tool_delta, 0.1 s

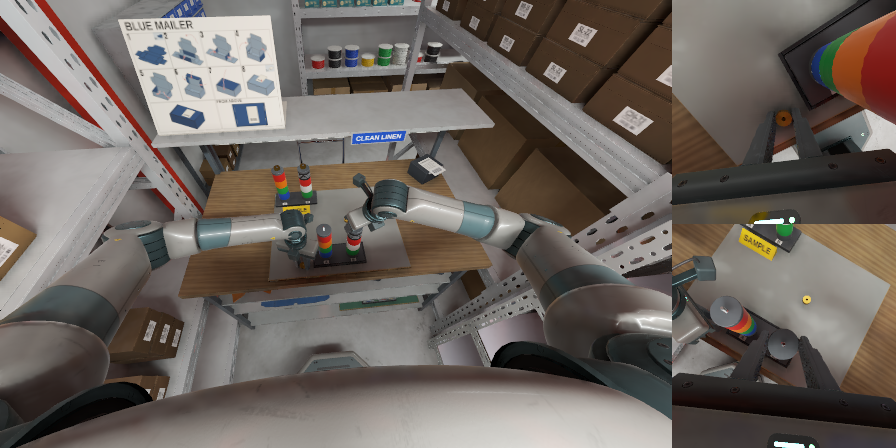R 64 596 425, -20 90 37, 88 0 47, 49. L -124 773 368, 0 100 0, 96 0 -28, 26. Base. Head -5 54. Camera 798, 0 81 59, 100 0 0

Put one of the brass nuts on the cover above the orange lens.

R499500500500500500517 L500500500500500500491 B500500500
